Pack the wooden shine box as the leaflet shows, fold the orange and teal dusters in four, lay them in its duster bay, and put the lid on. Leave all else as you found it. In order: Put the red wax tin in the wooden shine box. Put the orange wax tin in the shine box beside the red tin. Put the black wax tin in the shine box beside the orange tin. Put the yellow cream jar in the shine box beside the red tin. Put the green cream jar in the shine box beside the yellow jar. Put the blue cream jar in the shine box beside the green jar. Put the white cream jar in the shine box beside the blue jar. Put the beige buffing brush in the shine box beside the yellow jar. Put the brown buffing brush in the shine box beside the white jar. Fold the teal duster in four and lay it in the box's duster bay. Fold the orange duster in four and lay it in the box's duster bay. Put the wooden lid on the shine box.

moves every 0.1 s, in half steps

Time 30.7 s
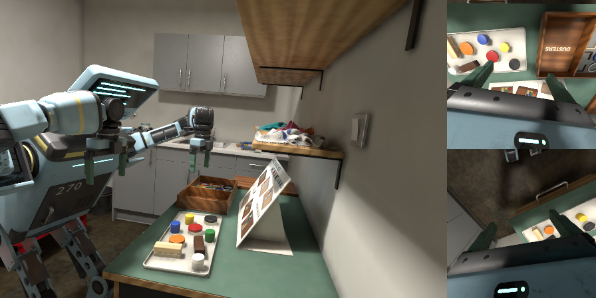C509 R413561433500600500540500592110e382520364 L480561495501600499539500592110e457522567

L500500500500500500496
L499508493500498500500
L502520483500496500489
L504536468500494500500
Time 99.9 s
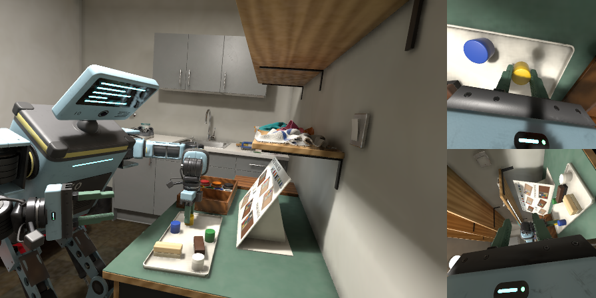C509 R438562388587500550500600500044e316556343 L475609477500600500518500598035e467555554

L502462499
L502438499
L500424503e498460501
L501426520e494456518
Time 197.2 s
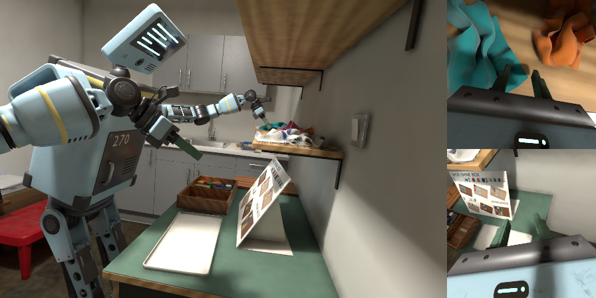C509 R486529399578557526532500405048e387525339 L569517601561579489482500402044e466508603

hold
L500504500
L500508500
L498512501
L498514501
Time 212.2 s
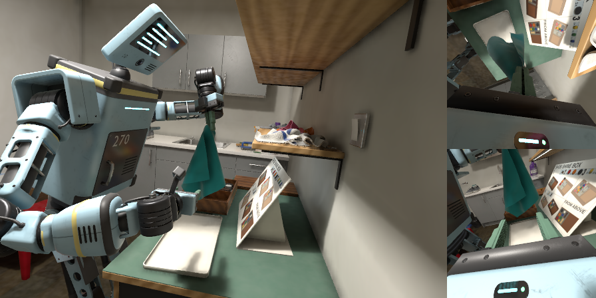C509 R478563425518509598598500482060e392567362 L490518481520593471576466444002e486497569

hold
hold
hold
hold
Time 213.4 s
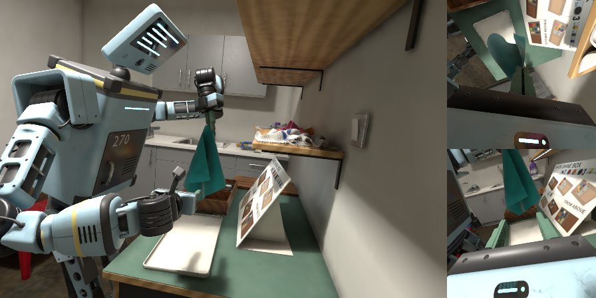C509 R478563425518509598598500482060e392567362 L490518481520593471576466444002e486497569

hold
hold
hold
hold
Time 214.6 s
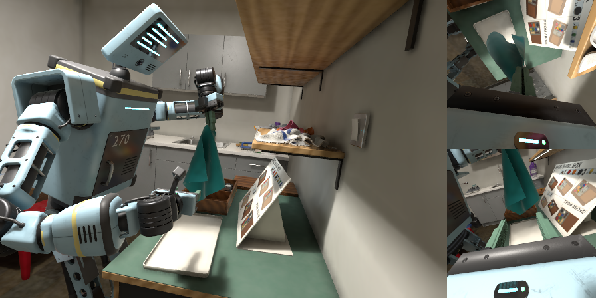C509 R478563425518509598598500482060e392567362 L490518481520593471576466444002e486497569

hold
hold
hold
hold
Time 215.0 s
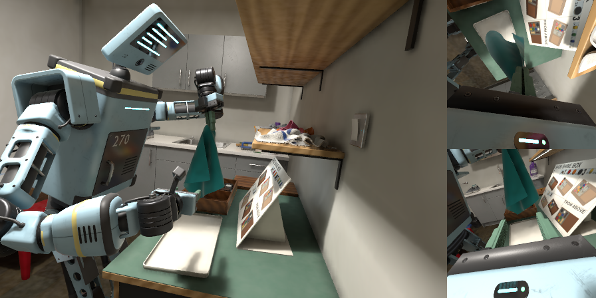C509 R478563425518509598598500482060e392567362 L490518481520593471576466444002e486497569

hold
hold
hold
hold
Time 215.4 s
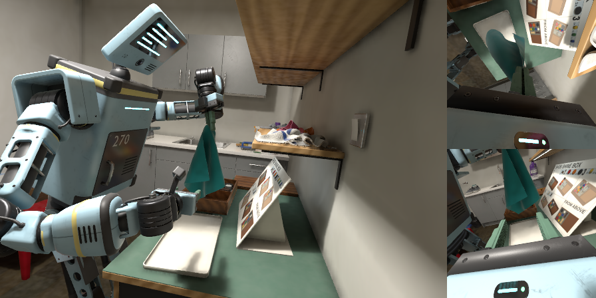C509 R478563425518509598598500482060e392567362 L490518481520593471576466444002e486497569

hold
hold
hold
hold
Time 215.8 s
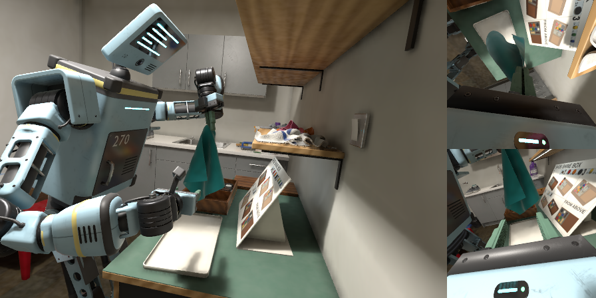C509 R478563425518509598598500482060e392567362 L490518481520593471576466444002e486497569

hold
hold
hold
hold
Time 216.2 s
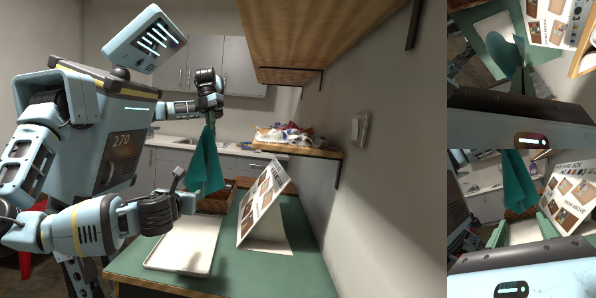C509 R478563425518509598598500482060e392567362 L490518481520593471576466444002e486497569

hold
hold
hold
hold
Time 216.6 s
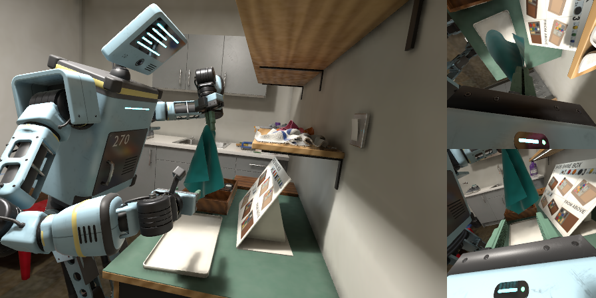C509 R478563425518509598598500482060e392567362 L490518481520593471576466444002e486497569

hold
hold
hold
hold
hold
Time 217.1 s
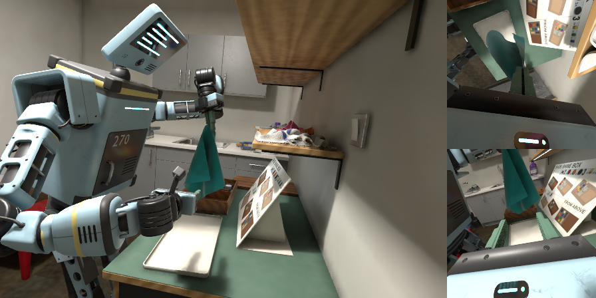C509 R478563425518509598598500482060e392567362 L490518481520593471576466444002e486497569

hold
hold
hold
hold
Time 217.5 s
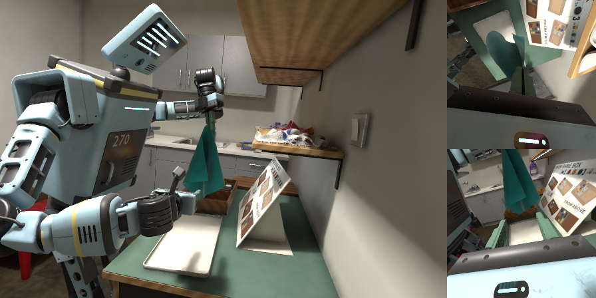C509 R478563425518509598598500482060e392567362 L490518481520593471576466444002e486497569

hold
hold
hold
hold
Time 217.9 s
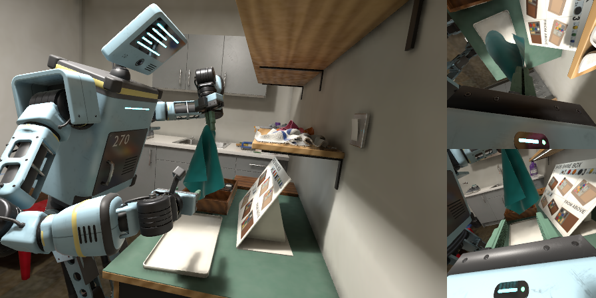C509 R478563425518509598598500482060e392567362 L490518481520593471576466444002e486497569

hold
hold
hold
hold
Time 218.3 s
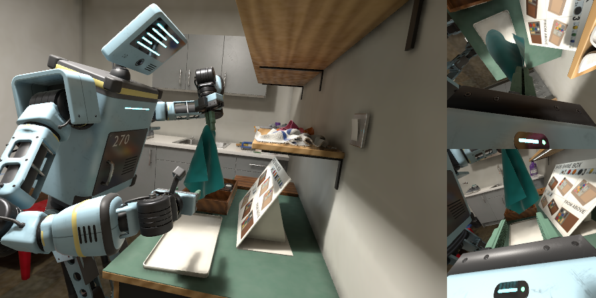C509 R478563425518509598598500482060e392567362 L490518481520593471576466444002e486497569

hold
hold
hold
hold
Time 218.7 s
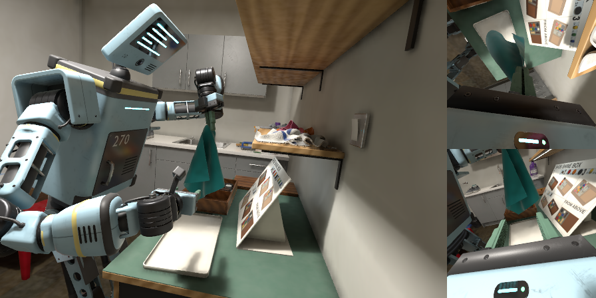C509 R478563425518509598598500482060e392567362 L490518481520593471576466444002e486497569

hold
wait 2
R501500504500498500500 L502500499500504500500
R505498509499496498497 L502500499500510497500
R507498515497494500500 L503500500502516496500
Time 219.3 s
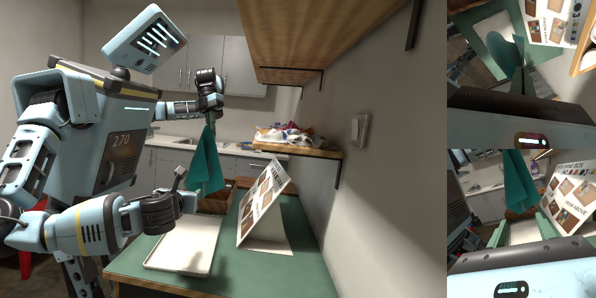C509 R478563426516509598599499484057e393567362 L490518481520593470572465440002e486497569

R508498519497492500500 L504500502503520495500
R508498519498490501500 L506500501505522493500
R508496519498490501497 L504500499505522493500
R508496519497492500500 L504500499506522495500
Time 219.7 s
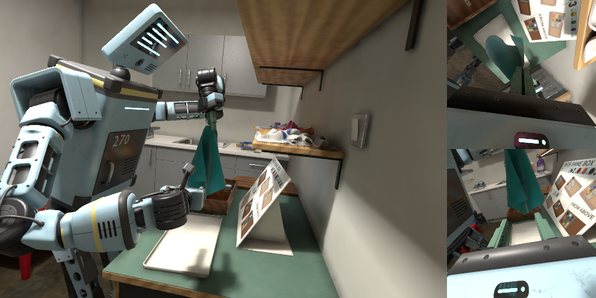C509 R480562430509510599600500491054e399567364 L491518481519594470560465428002e486498569

R509496521497492500500 L504500499506522495500
R509498521497490500500 L504500499503522495500
R508498519499490498497 L504500499503522495500
R508496519499492498500 L506500501505524493500
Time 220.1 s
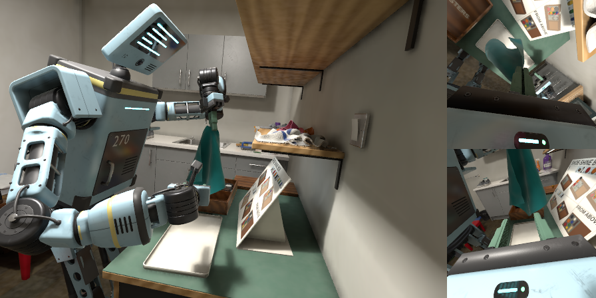C509 R482561434502512599600499498051e405567366 L492518481518594470546465418002e486498568

R508496519497492500500 L504500499505524493500
R508498519498490501500 L504500499505522493500
R508496519498490501497 L504502499505522493500
R509496521497492500500 L506502501505522493500
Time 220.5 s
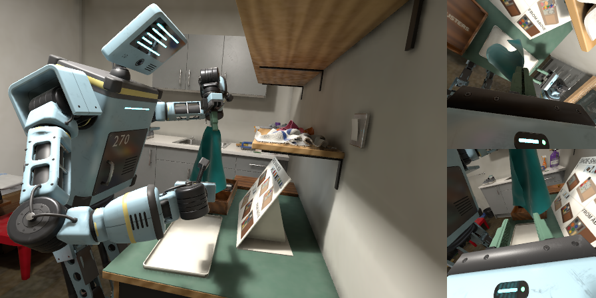C509 R484561439495513599600500505048e412567368 L493518481518594471530467411002e486499568

R510496518497492500500 L504500502503522495500
R508498519497490500500 L503500500505522496500
R508498519497490500497 L504500499506524495500
R508498519499492498500 L504500499505524493500
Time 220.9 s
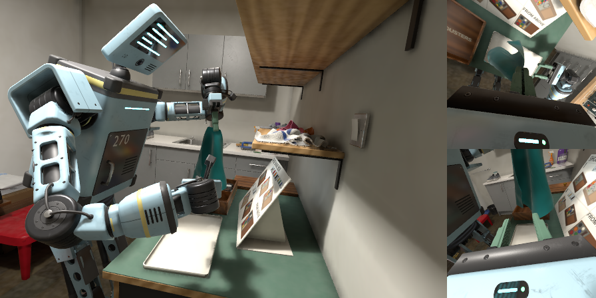C509 R486560443488515598599500512045e418566371 L494518481516594472513469406002e487499567

R510496518500492500500 L504500499505522493500
R508496519498490501500 L506500501503522495500
R509496521497490500497 L506500501503522495500
R511498520497492500500 L506500501505522493500
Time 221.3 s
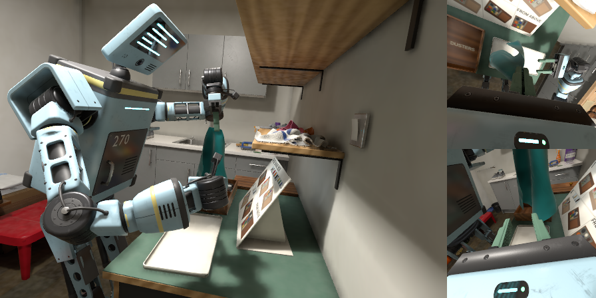C509 R488559447482516597598500519042e424565375 L495518481516595472496472404002e487499567

R508496519497492500500 L503500500505522493500
R506496516497492500500 L502500499503520495500
R506498513500492500500 L503500500503518495500
R506500511500494500500 L503500500503514497500
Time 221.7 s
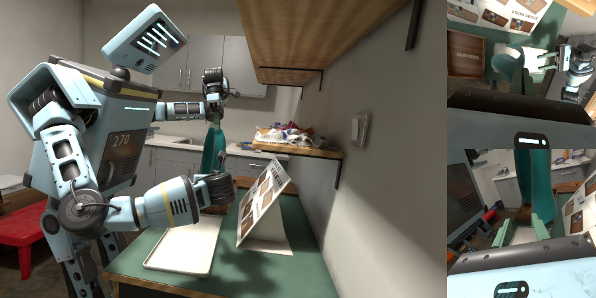C509 R489559450476517596597500524042e429564378 L496518481516595472481476405002e487499566

R505498509500496500497 L503500500502510499500
R503498503499498498497
R500500500
hold
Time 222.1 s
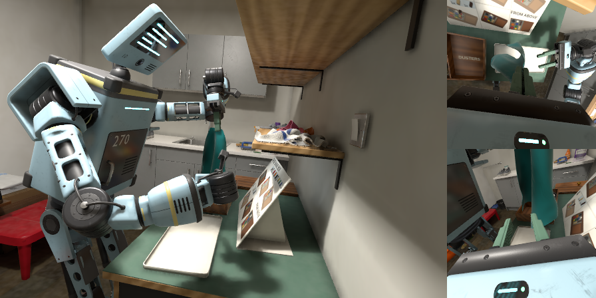C509 R490559451475518595597500526039e431563379 L496518481515595472478476406002e487500566

R500500500
hold
hold
hold
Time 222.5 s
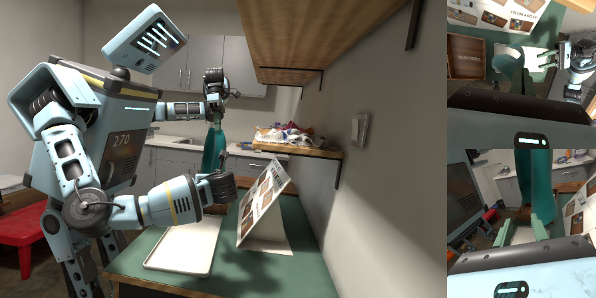C509 R490559451475518595597500526039e431563379 L496518481515595472478476406002e487500566

hold
hold
hold
hold
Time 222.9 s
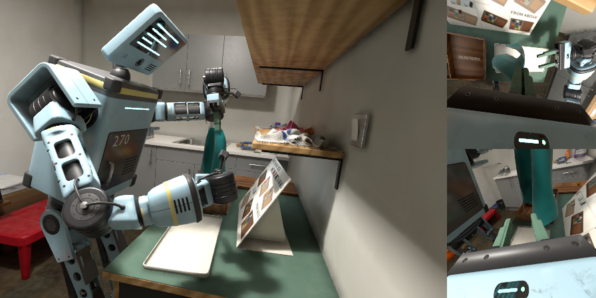C509 R490559451475518595597500526039e431563379 L496518481515595472478476406002e487500566

hold
hold
hold
hold
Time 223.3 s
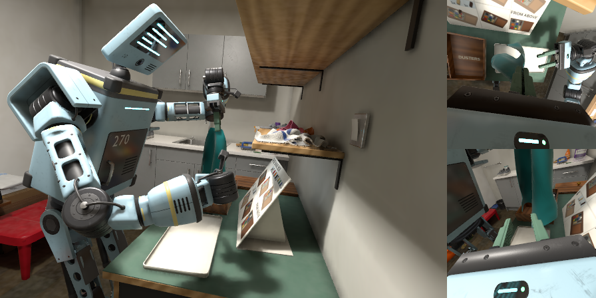C509 R490559451475518595597500526039e431563379 L496518481515595472478476405002e487500566

hold
hold
R494504508501508502500
R487510516501516502497
R479516525501524502500
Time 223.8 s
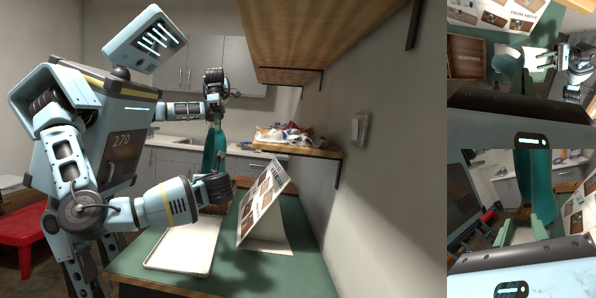C509 R488560453480517597598500520036e427565378 L496518481515595472478476406002e487500566

R473516533503532500497
R474516532503534500500
R479514531503534500500 L500500500502500499500
R484512537502526499500
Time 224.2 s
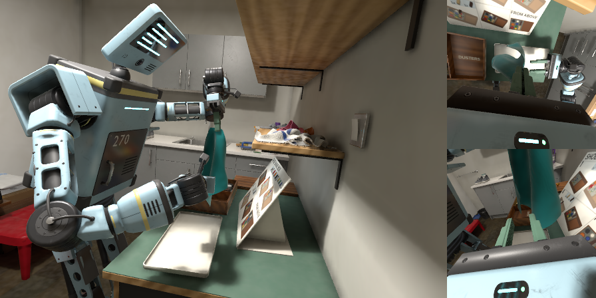C509 R483563460504516599600500496033e413572375 L496518481516595472478476405002e487499566

R486514543500516500500
R491512546
R497510544
R501506536
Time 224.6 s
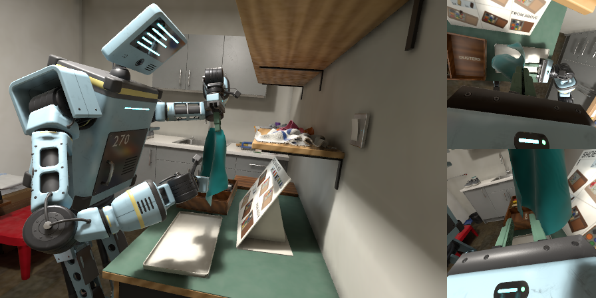C509 R481566469511516598599500489033e411575378 L496518481516595473478477405002e487499566

R502504524
R500502513
hold
R500500500
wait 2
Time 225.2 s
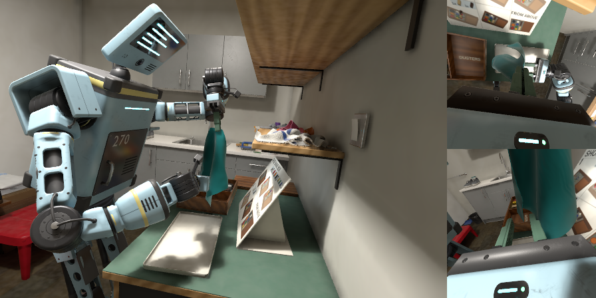C509 R482566472511516598599500489033e412575380 L496518481516595473478477405002e487499566

R501500507
R503502516
R503504526
R503506532
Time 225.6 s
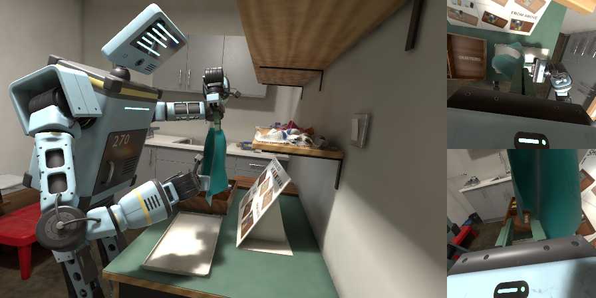C509 R482567477510516598599500489033e413576382 L496518481516595473478477405002e487499566

R503504532
R504504527
R504502520
R501502514
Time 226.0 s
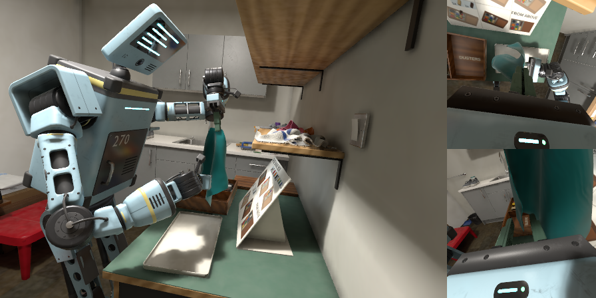C509 R483567482511516598599500489033e415577386 L496518481516595473478477405002e487499566

hold
hold
R500500500
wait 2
R500500500500500500467
hold
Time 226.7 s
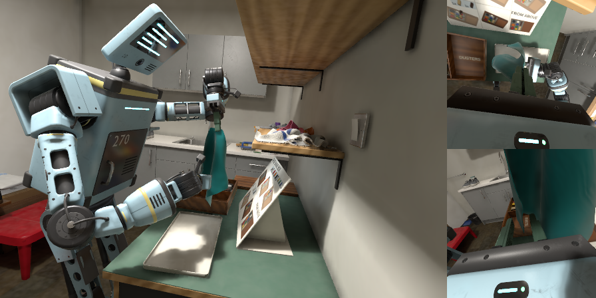C509 R483568482511516598599500489028e416577386 L496518481516595473478477405002e487499566

hold
hold
hold
hold
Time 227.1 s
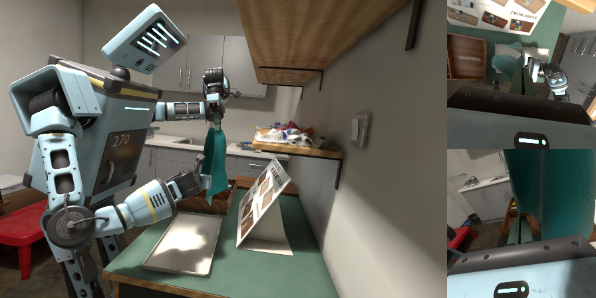C509 R483568482511516598599500489002e416577386 L496518481516595473478477405002e487499566

hold
hold
hold
hold
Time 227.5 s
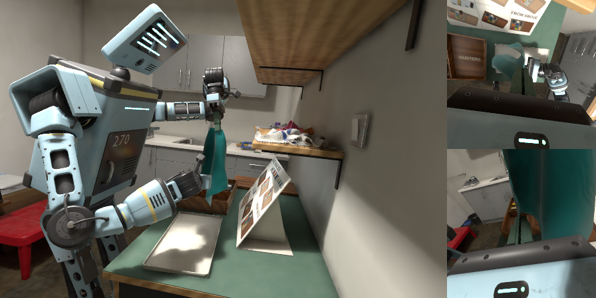C509 R483568482511516598599500489002e416577386 L496518481516595473478477405002e487499566

hold
R498498488494502499500 L497504500498496501500
R495494475487502500500 L496510498500488503500
R492490460479502499500 L493516498500480503500
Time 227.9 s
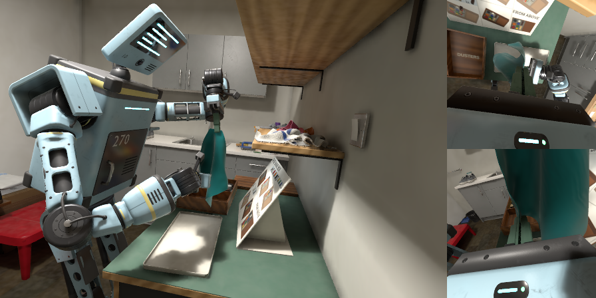C509 R482567479512522597599499488002e416575383 L495520481516595473484476404002e487500566

R494488448472502500500 L490520498500474503500
R493486444469504500500 L490522498498472504500
R492486447467504498500 L490522498498472504500e500502500
R492486450467502498500 L490522498499472506500e500498497
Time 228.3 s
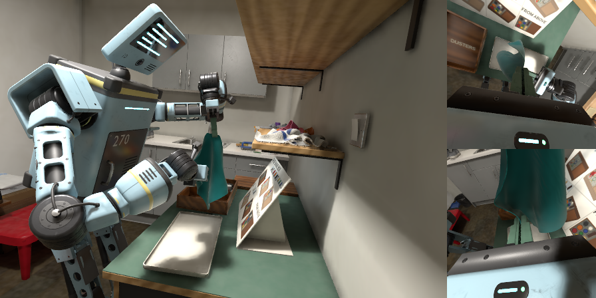C509 R481564467515544589599495486002e418566372 L493525480519595476505475403002e487501566

R495486450467502498500 L490520498499470506500
R493488451469504500500 L490522498499470506500
R493486454469504500500 L489522499498472504500
R494486455467502498500 L489522499498472504500
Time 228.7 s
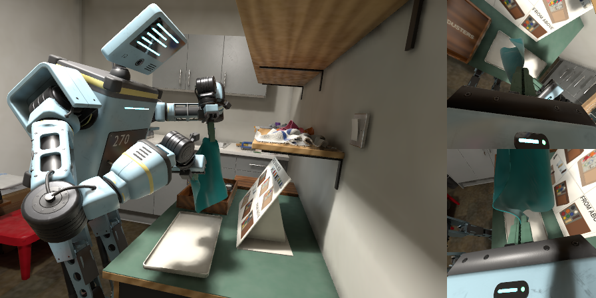C509 R479561457517563575599492485002e421557364 L491529480520596479526474407002e487501565

R496486457467502498500 L490522498498470504500
R496488457467504501500 L490522498499470506500
R495486460467504501500 L489522496499472506500
R495486463467502498500 L490522498498472504500
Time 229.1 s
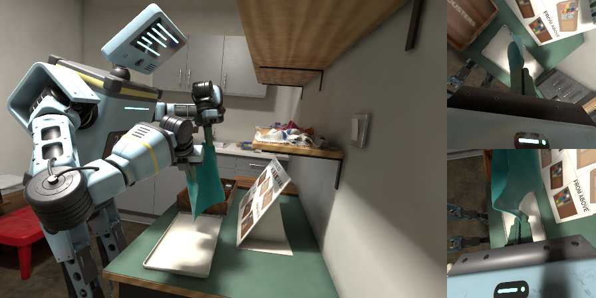C509 R478557448518580558598488485002e426548361 L489534479520596483547475415002e488503563

R496486464467502498500 L490522498498472504500
R496486464467504498500 L489522499498470504500
R496486467467504498500 L489522499498470504500
R497486468469504500500 L490522498499472506500
